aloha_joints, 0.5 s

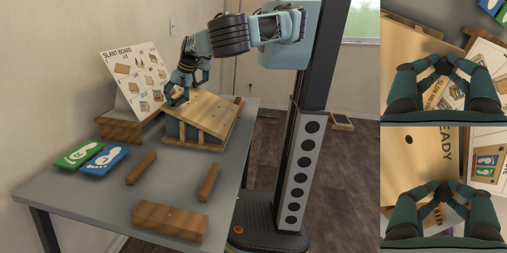R joints 72 45 -88 131 -127 92 -77, 397 -123 182, 33 -6 -94, 90 -29 33, 14, tips 19 -15 130, 19 15 130, -19 13 129, -19 -14 130. L joints 87 56 -101 125 -118 70 87, 448 163 181, 34 -6 -94, 93 21 32, 12, tips 19 14 129, 19 -15 129, -19 -13 130, -19 15 130. Torso joints 737. Base. Camera 249 1072 499, 13 -90 -42, -99 -15 0
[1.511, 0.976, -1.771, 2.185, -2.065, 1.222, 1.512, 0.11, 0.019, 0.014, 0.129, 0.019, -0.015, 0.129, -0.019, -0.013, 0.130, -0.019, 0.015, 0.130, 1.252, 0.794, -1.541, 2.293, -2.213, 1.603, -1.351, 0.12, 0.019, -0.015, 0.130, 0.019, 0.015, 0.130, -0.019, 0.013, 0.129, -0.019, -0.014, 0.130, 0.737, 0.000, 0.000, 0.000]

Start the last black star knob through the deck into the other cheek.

[1.646, 0.946, -1.923, 2.183, -2.036, 1.157, 0.263, 0.00, 0.018, 0.004, 0.125, 0.021, 0.006, 0.120, -0.017, 0.004, 0.122, -0.017, -0.007, 0.120, 1.041, 0.774, -1.351, 2.289, -2.308, 1.703, -0.201, 0.00, 0.018, -0.004, 0.126, 0.021, -0.006, 0.120, -0.017, -0.003, 0.121, -0.017, 0.007, 0.120, 0.738, 0.000, 0.000, 0.000]
